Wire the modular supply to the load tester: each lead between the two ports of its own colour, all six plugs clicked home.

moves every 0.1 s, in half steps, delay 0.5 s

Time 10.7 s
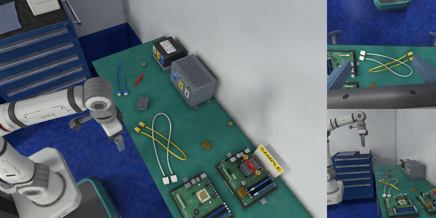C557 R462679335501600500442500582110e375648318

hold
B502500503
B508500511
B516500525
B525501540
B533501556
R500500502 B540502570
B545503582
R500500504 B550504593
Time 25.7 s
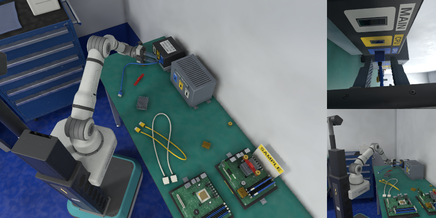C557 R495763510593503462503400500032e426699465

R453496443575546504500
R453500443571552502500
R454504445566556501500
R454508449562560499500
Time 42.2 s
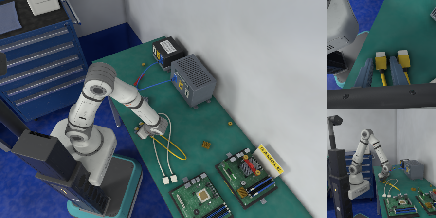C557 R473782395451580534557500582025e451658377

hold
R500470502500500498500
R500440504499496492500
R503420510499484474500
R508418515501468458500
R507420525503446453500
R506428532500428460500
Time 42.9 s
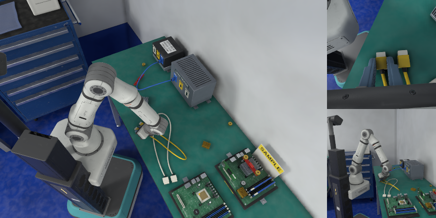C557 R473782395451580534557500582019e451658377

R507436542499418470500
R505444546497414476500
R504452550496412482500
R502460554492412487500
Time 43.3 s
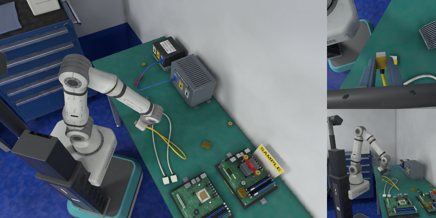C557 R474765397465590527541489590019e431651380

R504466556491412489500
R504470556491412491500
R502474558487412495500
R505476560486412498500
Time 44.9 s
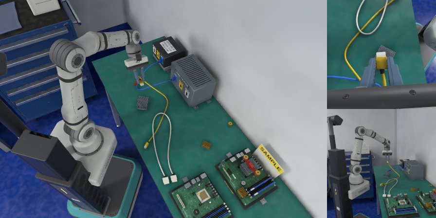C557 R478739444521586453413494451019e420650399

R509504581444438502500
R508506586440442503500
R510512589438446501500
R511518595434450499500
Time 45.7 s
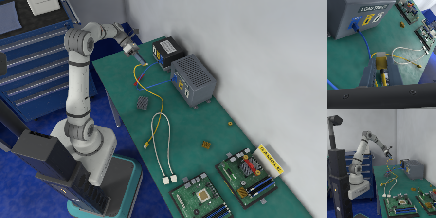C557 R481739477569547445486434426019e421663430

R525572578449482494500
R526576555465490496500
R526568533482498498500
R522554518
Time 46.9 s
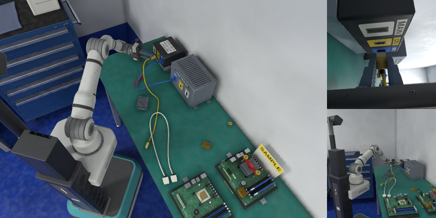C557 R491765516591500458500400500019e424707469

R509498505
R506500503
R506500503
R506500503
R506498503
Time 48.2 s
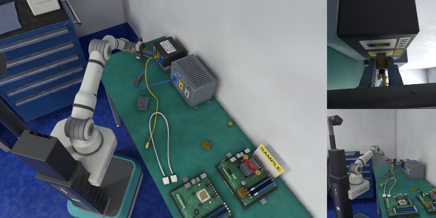C557 R495765518590502457503400501019e427710470

R513500505
R515500504
R519500506
R521500508500496500500
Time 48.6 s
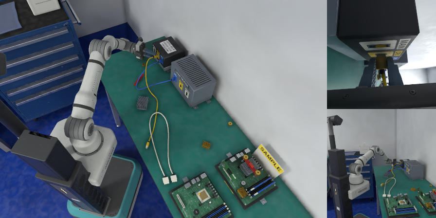C557 R495765518590502457503400501019e427710470

R523500507500494500500
R525500507
R521500506
R519500504
R510500503500498500500
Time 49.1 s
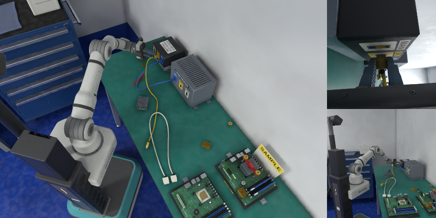C557 R496765518590502457503400501019e427711470

R502500502
R500500500500500500500
hold
R498500500
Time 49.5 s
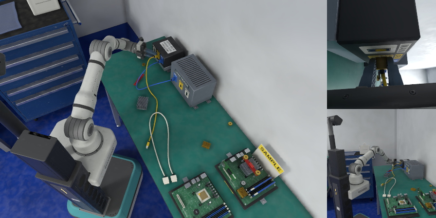C557 R497765519590502457502400501019e427711470

hold
hold
R498500500500500500513
hold
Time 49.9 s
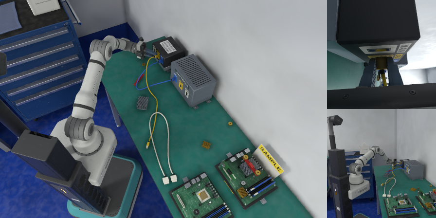C557 R497765519590501457502400501019e427711470

hold
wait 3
R490500503
R471498509500498500500
R456482503500496502500
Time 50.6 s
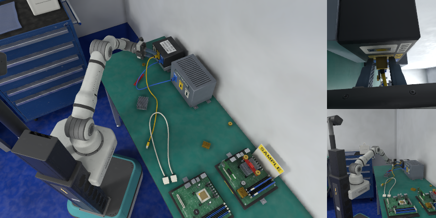C557 R496765519590501457502400501030e427711470

R450454481500492502500
R462440444506494503500
R480444408517502504500
R497458384528512503512
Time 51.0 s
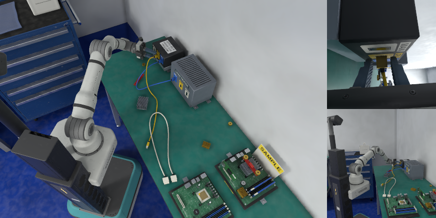C557 R495765519590502457502400501032e427711470

R504468375538518502500
R506478371544526501500
R507484366550532498500
R507490366556538494500
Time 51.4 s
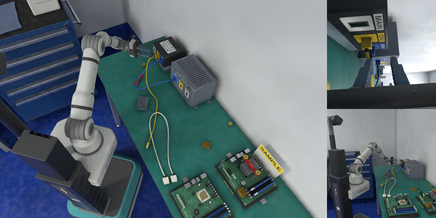C557 R486756512592504461504400498032e421699466

R507494366559544491500
R507498366559550489500
R507502366561556485500
R505504369560562481500
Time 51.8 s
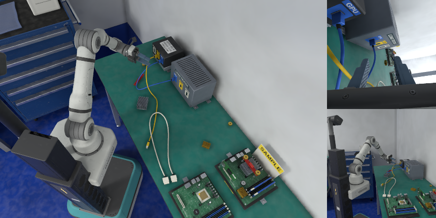C557 R487750486586517452503405470044e422679451

R504506373556566478500
R504510377552570476500
R505512381547572475500
R503512383543574473500
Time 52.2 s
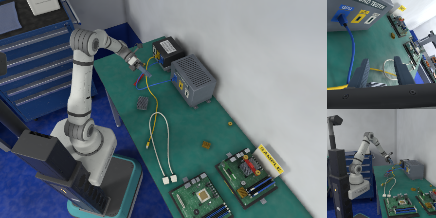C557 R489749459571535439482425436044e425666434

R503514385537578472500
R503518385531580472500
R503522385525580473500
R502524389519578476500
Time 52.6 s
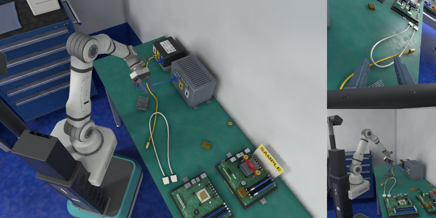C557 R490751432546553429440460431044e428658418

R503526397514572480500
R504530413507558489500
R503534437500536500500
R500528464496518504500
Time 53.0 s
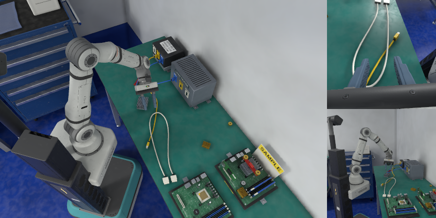C557 R491755408516566427405490470044e431654405

hold
R500502496
hold
hold
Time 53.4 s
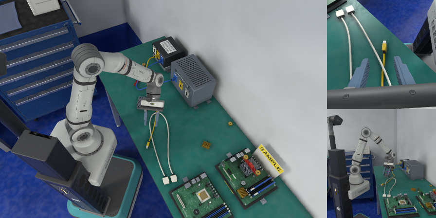C557 R491761388490572432401502517044e437654397

R493508491499500492484
R483518478498500484500
R478528468495502476500
R478534466495502470500
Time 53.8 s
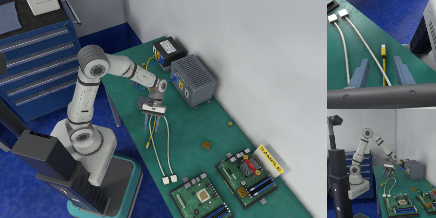C557 R491764384485571431402500521044e442656397

R480536466494502462500
R482534468493502458500
R489528475494502464500
R498520486495502476500
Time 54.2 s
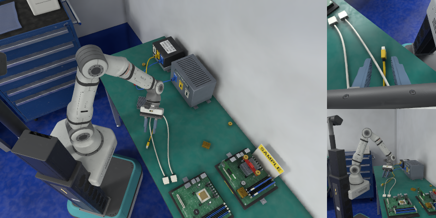C557 R489766381490571430403508521030e441655396

R501510494499502488500
hold
R500498500500500498500
hold
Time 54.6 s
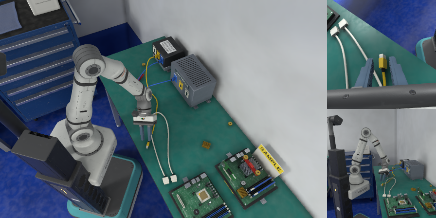C557 R485774374508568427409534522028e439654395

R500500500
R500500500500500504494
R506496497504502516500
R512494497506504532500
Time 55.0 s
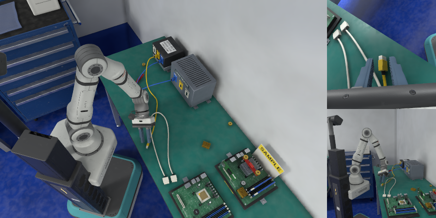C557 R486776373513566426412542522028e440655397

R512496497507504545500
R508500497510504551500
R504506498509504541500
R500508498505502528500
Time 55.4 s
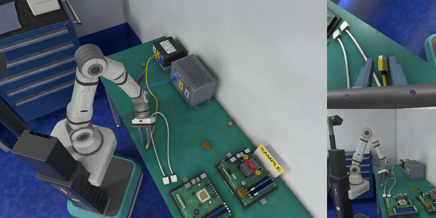C557 R486775373512566426411540522023e440655397

R498506500502500514500
R500502500
hold
R500500500500500500500
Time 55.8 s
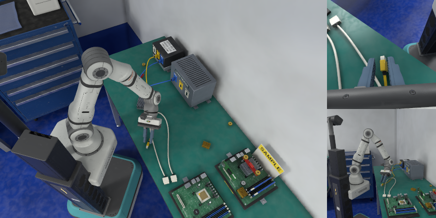C557 R488775373491570429404513526022e445657395

R500502500500500502500
R500510500503498508500
R500520500506498513500
R500524500503498510500
R500520500
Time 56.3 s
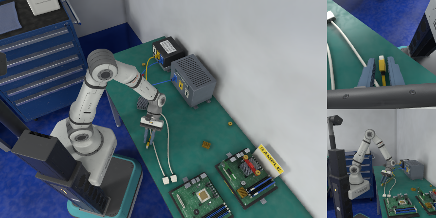C557 R488776372481570431404500527022e450659395

R498514500
R498512500
hold
hold
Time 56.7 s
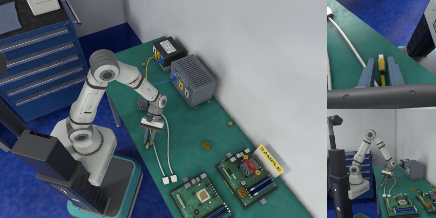C557 R488778372478570432404494526022e452660395

R500502500500500500478
hold
hold
R498502500
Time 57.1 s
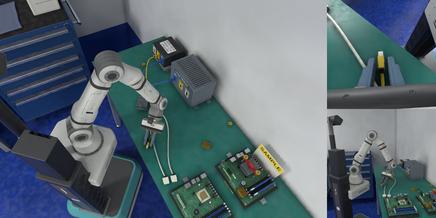C557 R487782372477570432404493526022e455662396

hold
hold
hold
hold
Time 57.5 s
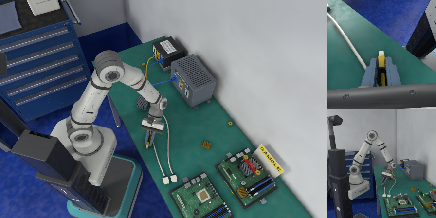C557 R488782372477570432404494526014e456662396

R478500502502500502500
R455494507500498502500
R425482512498494504500
R415468518498486502500
R448452520501468492500
R498438522506452481500
R550434531509444471500
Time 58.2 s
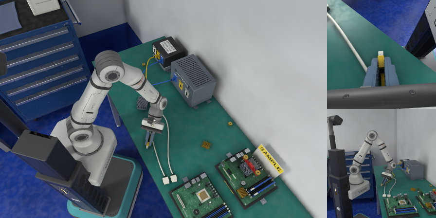C557 R486782373477570432404493526010e455661396

R581438541510444463500
R591436556510444461500
R590434568510442463500
R586434581508440465500
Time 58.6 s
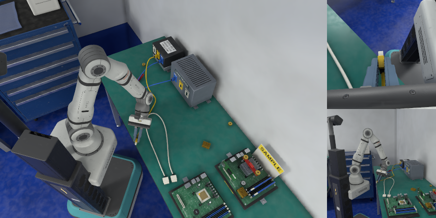C557 R472776376486570429401494513010e439655396

R580438590506436467500
R573444598503432472500
R564452604497428476500
R554466609492426481500
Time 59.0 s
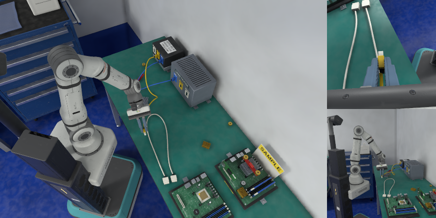C557 R486762384531572438405518474010e419649388

R542478608488424485500
R527492602483422492500
R512504593477422496500
R495520579470422503500
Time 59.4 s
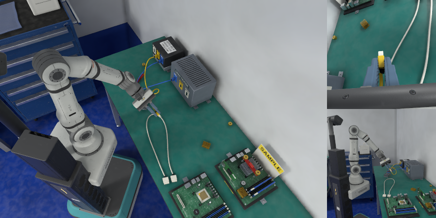C557 R502749402570562464433540438010e410648382

R486532570464424506500
R510544569463432508500
R543554576461444510500
R558566570467460510500
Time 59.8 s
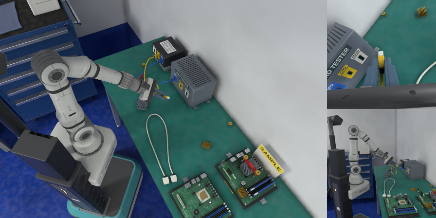C557 R511744424585552502479538410010e410648382

R554566554477474509500
R542558536487486508500
R533548523493496507500
R517528510
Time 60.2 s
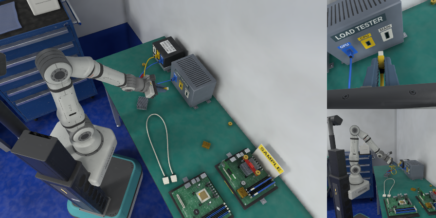C557 R511749440574559532529515406010e415648385

hold
R500498500
hold
hold
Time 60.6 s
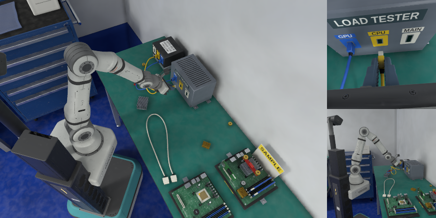C557 R522762452562570535549500413010e433653397

R508500503502500496500
R517498508501498494500
R519500510
R515500508
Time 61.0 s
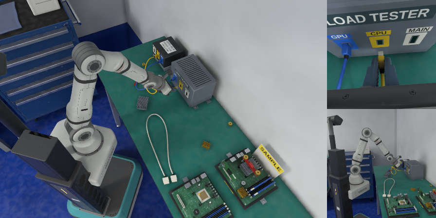C557 R524766454561571534548500413010e437655400

R511500505
R509498505
R506498503
R504500504
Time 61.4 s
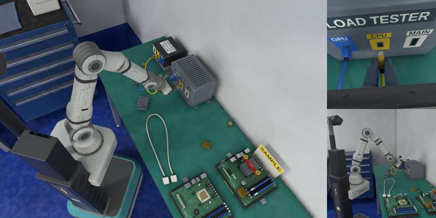C557 R525766454563570534549499413010e438655400

R504500504
R506500503
R509500505502500498500
R511500505
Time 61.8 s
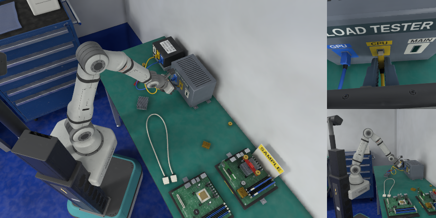C557 R529766456563569535549499413010e440656401

hold
hold
hold
R513500507
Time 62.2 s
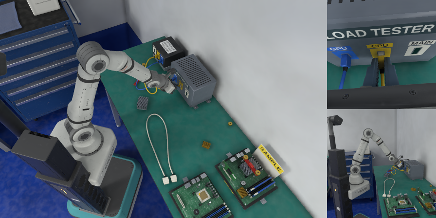C557 R529766457563570535549499413010e441656402

R515502508
R519502510
R521504512502502496500
R524504513
R526504513
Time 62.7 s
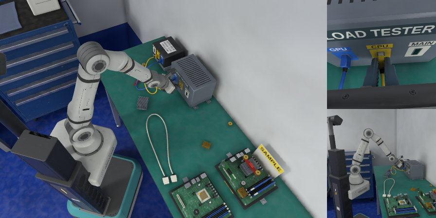C557 R530766457563569535549499413010e441656402

R521504512
R519504510
R511502505
R502500502500500500500
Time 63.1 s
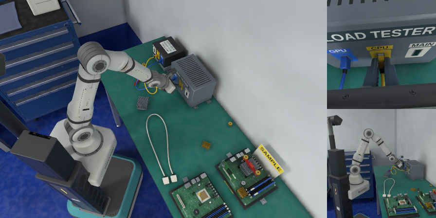C557 R530766457563569535549499413010e442657403

R500498500
R498498498
hold
hold
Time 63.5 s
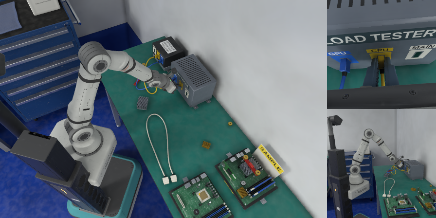C557 R531766458563569535549499413010e443657403

R498498498500498500513
hold
hold
hold
